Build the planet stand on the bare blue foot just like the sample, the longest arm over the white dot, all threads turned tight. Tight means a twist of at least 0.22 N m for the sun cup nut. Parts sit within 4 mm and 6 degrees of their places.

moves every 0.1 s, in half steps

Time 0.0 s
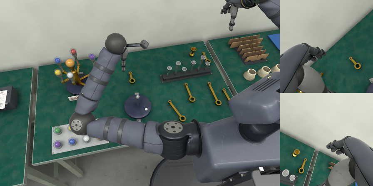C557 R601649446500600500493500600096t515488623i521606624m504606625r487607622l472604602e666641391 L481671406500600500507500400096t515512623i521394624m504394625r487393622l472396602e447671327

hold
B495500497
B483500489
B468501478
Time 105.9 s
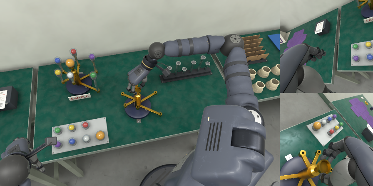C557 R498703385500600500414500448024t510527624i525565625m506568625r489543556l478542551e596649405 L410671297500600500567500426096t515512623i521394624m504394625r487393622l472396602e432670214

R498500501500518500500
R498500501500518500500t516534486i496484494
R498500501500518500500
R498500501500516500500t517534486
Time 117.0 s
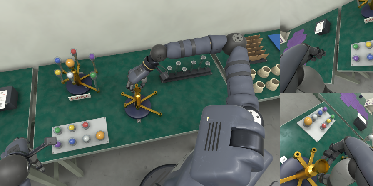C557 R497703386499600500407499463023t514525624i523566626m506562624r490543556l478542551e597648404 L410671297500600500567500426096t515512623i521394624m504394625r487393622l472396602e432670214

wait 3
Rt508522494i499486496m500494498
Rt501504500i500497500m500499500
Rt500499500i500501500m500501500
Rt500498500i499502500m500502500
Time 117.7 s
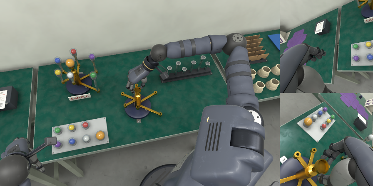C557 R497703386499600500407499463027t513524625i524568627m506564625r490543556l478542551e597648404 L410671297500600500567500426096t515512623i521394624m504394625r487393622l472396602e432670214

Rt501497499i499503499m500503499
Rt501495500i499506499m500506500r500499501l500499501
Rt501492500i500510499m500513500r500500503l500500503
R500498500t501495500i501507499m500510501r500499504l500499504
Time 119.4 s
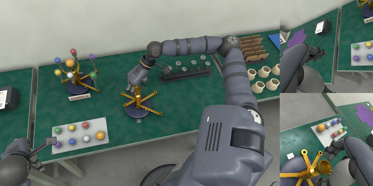C557 R498704385500600500424500435044t515517624i524576625m506577625r490540566l479539560e592652405 L410671297500600500567500426096t515512623i521394624m504394625r487393622l472396602e432670214

R501502497500442500500
R501500497502444499500
R502500499502450499500
R500502500500462500500
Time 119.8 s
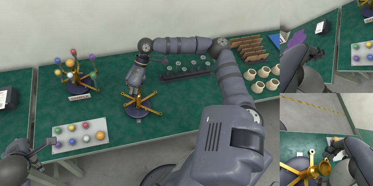C557 R498704385500600501454501411044t515517624i524576625m506577625r490540566l479539560e583655405 L410671297500600500567500426096t515512623i521394624m504394625r487393622l472396602e432670214

R500502500500476500500t500505500i500495500m500495500
hold
R502500499499498498500i500495500m500495500
Rt500504500i500495500m500495500
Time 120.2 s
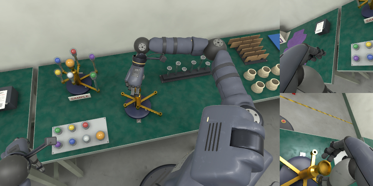C557 R498704385500600500468501405036t515521624i524572625m506572625r490540566l479539560e580656405 L410671297500600500567500426096t515512623i521394624m504394625r487393622l472396602e432670214

R500500500500500500500t500501500i500495500m500496500
Rt500499500i500495500m500495500
Ri500495500m500495500
Ri500495500m500495500
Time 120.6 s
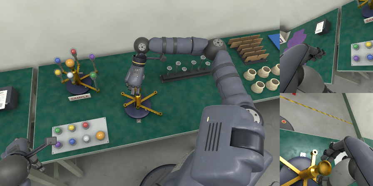C557 R498704385500600500468501405031t515521624i524566625m506567625r490540566l479539560e580656405 L410671297500600500567500426096t515512623i521394624m504394625r487393622l472396602e432670214

Ri500495500m500501500
Rt501506499i500498499m500498499
Rt502519496i499493497m500492497r500501498l500500498
Rt502523494i498490496m500489496r500500497l501500497
Ri498489497r500500497
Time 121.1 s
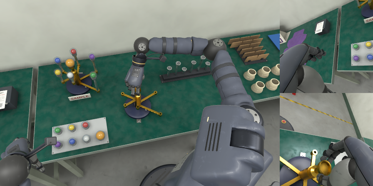C557 R498704385500600500468501405026t515523624i524563625m506565625r490540565l479539559e580656405 L410671297500600500567500426096t515512623i521394624m504394625r487393622l472396602e432670214

Rt502522494i498489496m500489495r500500497l501500497
Rr500500497
Rr500500497l500500498
Rm499489496r500500497l500500498
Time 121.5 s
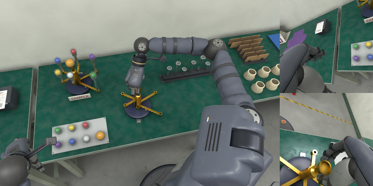C557 R498704384500600500468500405026t515523624i524563625m507565625r490540561l479539555e580656405 L410671297500600500567500426096t515512623i521394624m504394625r487393622l472396602e432670214

hold
Rt502523494r500501497l500501498
hold
hold
Rr500501499l500501499
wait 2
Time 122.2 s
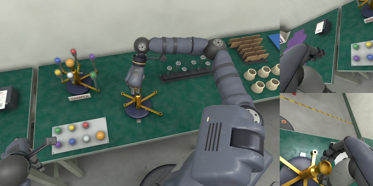C557 R498704384500600500468501405028t515522624i524564625m506566625r490541557l478541552e580656405 L410671297500600500567500426096t515512623i521394624m504394625r487393622l472396602e432670214

Rt501514497i499493498m500493497
Rt500502500i500499500m500499500
Rt500499500i500501500m500501500
Rt500498500i500503500m500502500
R500500500t500497500i500503500m500503500
Rt500497500i500503500m500503500
Rt500498500i500503500m500504500r500500501l500499501
Rt500501500i500504500r500499502l500500503
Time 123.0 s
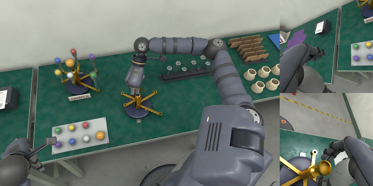C557 R498704384500600500468501405036t514519624i524568625m506570625r491541557l478540552e580656405 L410671297500600500567500426096t515512623i521394624m504394625r487393622l472396602e432670214

Ri500504500m500502500r500499506l500499503
R499498503t501502500r500499504
R498498505r500500503l501498503
R499498503r500500502l501499503e502490499
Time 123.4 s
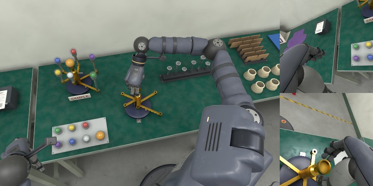C557 R498704385500600500468500405036t515521624i524572625m506572625r491540562l479539556e580656405 L410671297500600500567500426096t515512623i521394624m504394625r487393622l472396602e432670214

Re502490499
Rm500501500r500500502l500500502
Rr500500502
Rt500503500i500498500m500497500r499500502l500500502
Rt500505500i500496500m500495500
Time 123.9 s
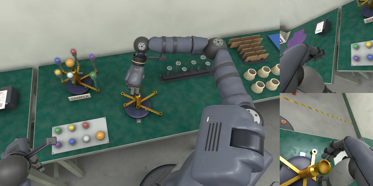C557 R498704385500600500468501405035t515522624i524571625m506572625r490540565l479539559e580654405 L410671297500600500567500426096t515512623i521394624m504394625r487393622l472396602e432670214

Rt500505500m500495500
Rt499500500i500496500m500495500
Rt500499500i500496500m500495500
Ri500496500m501500500
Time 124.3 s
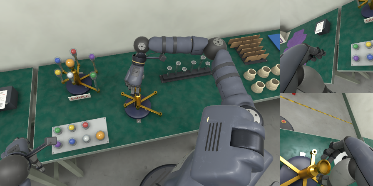C557 R498704385500600500468500405029t515523625i524567625m506567626r490540566l479539560e580654405 L410671297500600500567500426096t515512623i521394624m504394625r487393622l472396602e432670214

Rt501512498i499497499m500496498r500500499l500501499
Rt502526493i498492498m500490496r500500497l501500498
Rt502530490i498489496m499487494l501500497
Rt502524492i499490497m500489495r500500497l501501497
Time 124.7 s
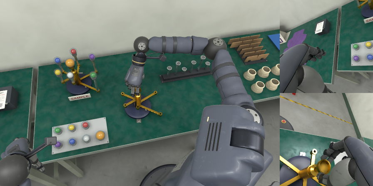C557 R498704385500600500468500405026t515526624i524567625m506566625r490540564l479539558e580654405 L410671297500600500567500426096t515512623i521394624m504394625r487393622l472396602e432670214

Rt502524492i499488496m500487495r500500497l501501497
Ri498489497r500500497
Rr500500497l500500498
hold
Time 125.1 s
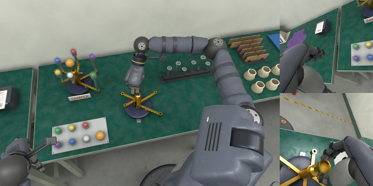C557 R498704385500600500468500405025t515526624i524566625m506566625r490540560l479540554e580654405 L410671297500600500567500426096t515512623i521394624m504394625r487393622l472396602e432670214

Rr500501497l500500498
hold
hold
Rr500501499l500501499
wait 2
R500500500500506500500r500501499l500501499
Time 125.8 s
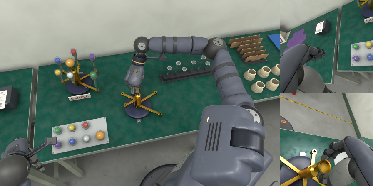C557 R498704385500600500467500405026t515526624i524566625m506566625r490541557l478541552e580654405 L410671297500600500567500426096t515512623i521394624m504394625r487393622l472396602e432670214

R500500500500512500500
R500498500500518500500
R500500500500522500500t504527491i498487497m499486495r499501499
R499500498501522502500t506531489i498486496m499484494
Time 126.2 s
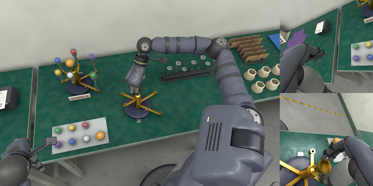C557 R498704385500600500455500411025t512526624i524565625m506567625r490543556l478542551e583654405 L410671297500600500567500426096t515512623i521394624m504394625r487393622l472396602e432670214

R499500498501522502500t507534487i498484495m499482493
R498500501500522500500t509534487i498485495
R498500501500522500500i497486495m499482492
R498500501500520500500t511534487
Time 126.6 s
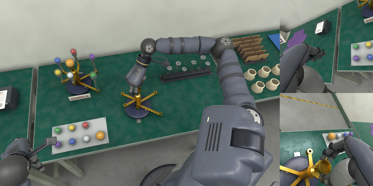C557 R498704385500600500441500419025t510526624i525564625m507567625r489543556l478542551e587654406 L410671297500600500567500426096t515512623i521394624m504394625r487393622l472396602e432670214

R498500501500518500500
R498500501500516500500t513534487
R500500500500514500500
R500500500500510500500t515534486
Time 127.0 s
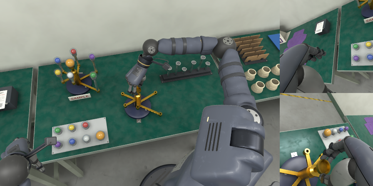C557 R497704385500600500434500425024t510526624i525565625m507566625r489543556l478542551e590654406 L410671297500600500567500426096t515512623i521394624m504394625r487393622l472396602e432670214

R502500499500508500500e506490499
Ri497484494
hold
hold
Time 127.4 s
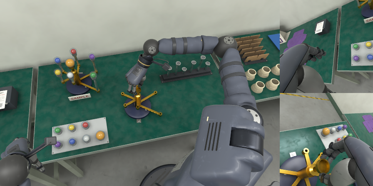C557 R497704386500600500431500427024t511527624i525566625m507565625r489543556l478542551e590652405 L410671297500600500567500426096t515512623i521394624m504394625r487393622l472396602e432670214

R504500495499504498500t515533487i496483494m499485494
R503500494499508498500
R503500494500510500500
R505500493500508500500t516534486
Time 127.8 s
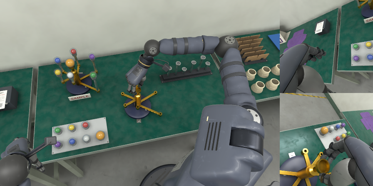C557 R497704386499600500428500431024t511527624i524566625m506564625r489543556l478542551e591652405 L410671297500600500567500426096t515512623i521394624m504394625r487393622l472396602e432670214

R505500493500508500500
R505500493501508497500
R505500493499506498500t518534486i497482494
hold
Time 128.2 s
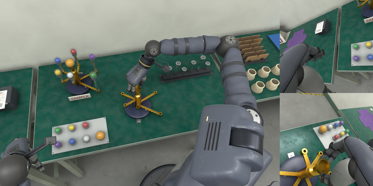C557 R497704386500600500425500433024t511527624i525566625m506564625r489543556l478542551e592652405 L410672297500600500567500426096t515512623i521394624m504394625r487393622l472396602e432670214

hold
R501498497500500500500
Rt519534485
Ri495481493m499486494
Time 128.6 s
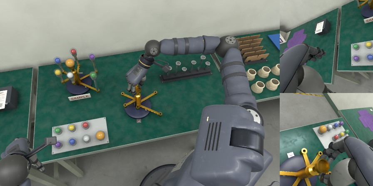C557 R497704386499600500426499433023t512527624i526566625m506564625r489543556l478542551e592652405 L410671297500600500567500426096t515512623i521394624m504394625r487393622l472396602e432670214

hold
R502498499500500500500
Rt516534485m499490495
Rt513533486i498478493m500496499
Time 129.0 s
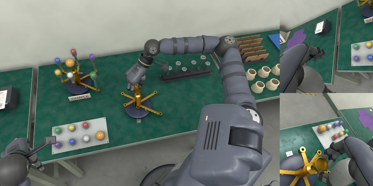C557 R496704387499600500426499433020t518528624i523568625m505557622r489543556l478542551e592652405 L410672298500600500567500426096t515512623i521394624m504394625r487393622l472396602e432670214

hold
Rt509523492i499484495m500498500
Rt503507498i499495498m500499499
Rt500499500i499500500m500500499
Rt501498500i499502500m500502499
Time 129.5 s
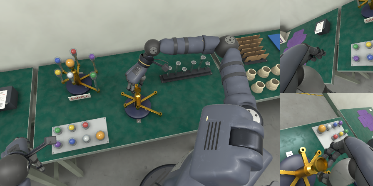C557 R496704387499600500426499433022t516526624i523569625m505558623r489543556l478542551e592652405 L410672297500600500567500426096t515512623i521394624m504394625r487393622l472396602e432670214

Rt502497500i500503500m500503500
Rt502496500i500504500m500505500r500500501
Rt500491500i500508500m500515502r500499502l500500503
Rt498493500i501505500m501517502r500498506l501498505
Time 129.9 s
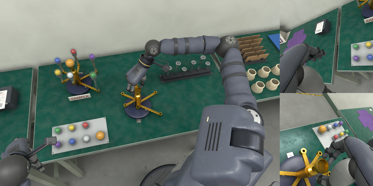C557 R497703386499600500425499433031t517522624i523573625m505564623r490543556l478542551e592652405 L410671297500600500567500426096t515512623i521394624m504394625r487393622l472396602e432670214

R502500499t498496500i501502500r500499504l500499503
Rt499500500m501503501r500499506l501498505
Rt499501500r500499505
hold
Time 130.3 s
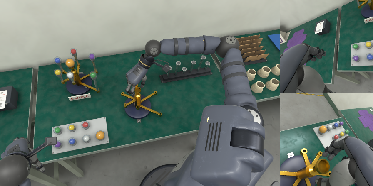C557 R497704386499600500426499433045t515517624i524577626m506577625r490540564l478539558e592652405 L410671297500600500567500426096t515512623i521394624m504394625r487393622l472396602e432670214

Rl501500502
Rr500500501
hold
R500500500500498500500
R503500496499490498500t501509499i500495499m500495499r500500499l500500499
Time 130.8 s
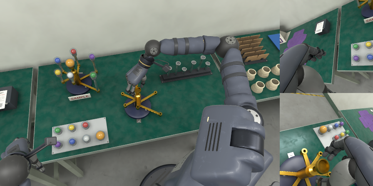C557 R497704386499600500426499433044t515517624i524577626m506577625r490540566l479539560e592652405 L410671297500600500567500426096t515512623i521394624m504394625r487393622l472396602e432670214

R505500493499484498500t500503500i500497500m500497500r501500500l500500499
R503500494502488499500t501512498i500494499m500494498r500500499
Rt500499500i500500501m500499500r500500501l500500501
R500500500t499497501m500501501
Ri500500501m500501501
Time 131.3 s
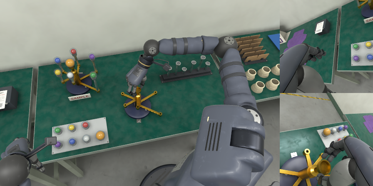C557 R498704385500600501432500427034t515523624i524572625m506572625r490540566l478539559e590653406 L410671297500600500567500426096t515512623i521394624m504394625r487393622l472396602e432670214

Ri500494499m500496500
Ri500493499m500495500
Ri500494500m500495500
Ri500496500m500495500
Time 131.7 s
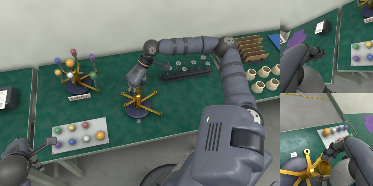C557 R497704385500600501432500427032t515520625i524566626m506567626r490540566l478539560e590653405 L410671297500600500567500426096t515512623i521394624m504394625r487393622l472396602e432670214

Ri500501500m500495500
Rt501507499i500498499m500498499r500500499l501500499
Rt502518496i499493498m500494497r500500497l501500498
Rt503529491i498487496m500488494l501500497
Rt502524493i498489497m500489495r500500497
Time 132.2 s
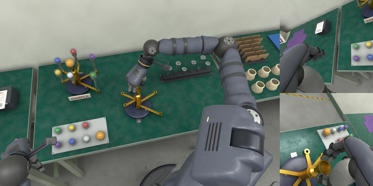C557 R498704385500600501432500427026t515525624i524565625m506566625r490540564l479539558e590653406 L410671297500600500567500426096t515512623i521394624m504394625r487393622l472396602e432670214

Ri498488497m499488496r500500497l501500497
Rt501522494r500500497
Rr500500497l500500498
Rr500500497l500500498
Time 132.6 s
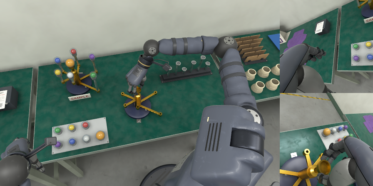C557 R498704385500600500432500427026t515525624i523565625m505566625r490540561l479539555e590653405 L410671297500600500567500426096t515512623i521394624m504394625r487393622l472396602e432670214

hold
Rr500501498l500501498
hold
hold
Rr500501499l500501499
hold
hold
Rr499501499l500501499
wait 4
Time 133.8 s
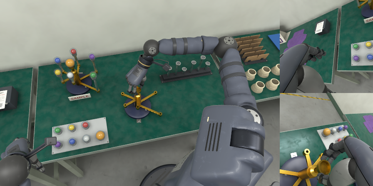C557 R498704385500600500432500427026t515525624i523565625m505566625r490542556l478542551e590653405 L410671297500600500567500426096t515512623i521394624m504394625r487393622l472396602e432670214

R500500500500506500500
R500500500500512500500
R500500500500512500500
R500500500500512500500
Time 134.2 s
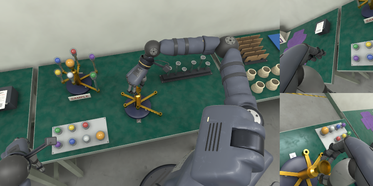C557 R498704385500600500428500431025t514524624i523564625m505565625r490542556l478542551e592652405 L410671297500600500567500426096t515512623i521394624m504394625r487393622l472396602e432670214

R501500502500514500500t503526492i498487496m500488495r500501499
R501500502500514500500t504529490i498485495m500486494
R500500500500514500500t506532488i498483494m500484493
R498500501500514500500
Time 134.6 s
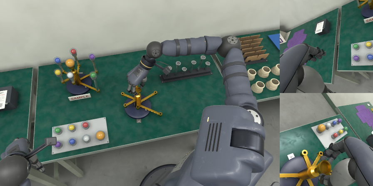C557 R498704385500600500420500439024t511525624i524563625m506566625r490543556l478542551e594652405 L410671297500600500567500426096t515512623i521394624m504394625r487393622l472396602e432670214

hold
R500500500500504500500t508532488
hold
hold
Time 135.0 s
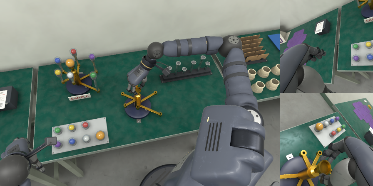C557 R498704385500600500418500443024t511525624i525563625m506566625r490543556l478542551e594651405 L410671297500600500567500426096t515512623i521394624m504394625r487393622l472396602e432670214

R500500500500506500500
R500500500500512500500t510532488i496484494e504490498
R500500500500514500500
R500500500500514500500
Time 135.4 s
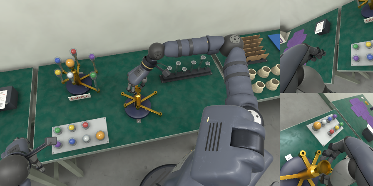C557 R498704385500600500415500448024t510525624i525563625m506566625r490543556l478542551e595650405 L410671297500600500567500426096t515512623i521394624m504394625r487393622l472396602e432670214

hold
Rt513532488
hold
hold
R498500501500508500500t514532488i496483493
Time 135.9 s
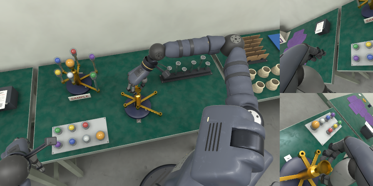C557 R498704385500600500413500451024t510525624i525563625m506566625r490543556l478542551e596650405 L410671297500600500567500426096t515512623i521394624m504394625r487393622l472396602e432670214

R498500501500514500500
R501500502500516500500
R499500503500516500500t515533488
R499500503502516499500
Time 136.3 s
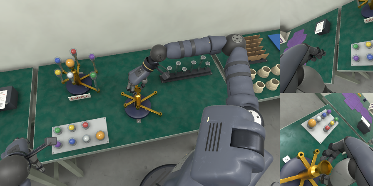C557 R498704384500600500409500459024t510525624i525562625m506566625r490543556l478542551e597649405 L410671297500600500567500426096t515512623i521394624m504394625r487393622l472396602e432670214

R499500503502514499500t517533487
R498500505500512500500t508531488
R500500509500510500500t495522491m500482492
Rt490510496i498488496m500484493
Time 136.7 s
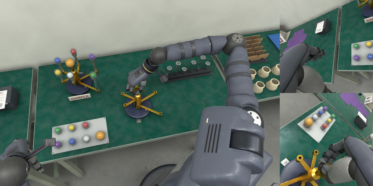C557 R497704383500600499406500466000t529550615i523557623m506562624r490543556l478542551e597648404 L410672296500600500567500426096t515512623i521394624m504394625r487393622l472396602e432670214

Rt490507498
Rt491508497i498488496m499484494 L505498504
R507500514t491509496i498486495m499483493
R502502504500500500500t491510496m499482493 B500500500
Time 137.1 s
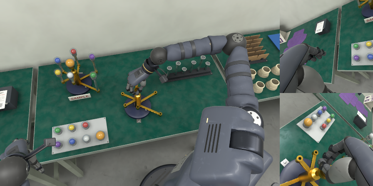C557 R497704383500600499406500467000t529550617i523556624m507561625r490543556l478542551e597647404 L410672296500600500567500426096t515512623i521394624m504394625r487393622l472396602e432670214

Ri498486495
R507502505t491512495i498486495m498483493 L505498504
Rt491513494i497485494
Rt494513494m498483492
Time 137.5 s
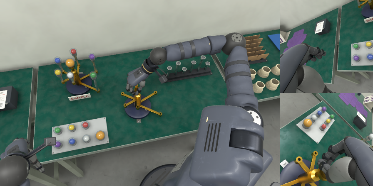C557 R496704383500600499406500467000t528550618i523555625m507558625r490543556l478542551e597647405 L410672297500600500567500426096t515512623i521394624m504394625r487393622l472396602e432670214

Rt493506497i499491496m499489494r500500501l500499501
Rt492486504i502506500m499504499r500498506l501499504
Rt490469506i502518501m499514500r500498505l501498507
Rt489467506i500515501m500514500r500498507l500499504
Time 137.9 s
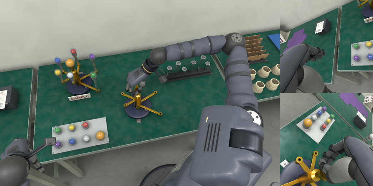C557 R496704382500600499406500467000t527550617i523559625m507560624r490541559l478541553e597647405 L410672297500600500567500426096t515512623i521394624m504394625r487393622l472396602e432670214

R507502510t487460506i500515501m499515501
Rt486467503m499508501r500500504l500500502
Rt491486500r500500502
Rt499503500i501501499
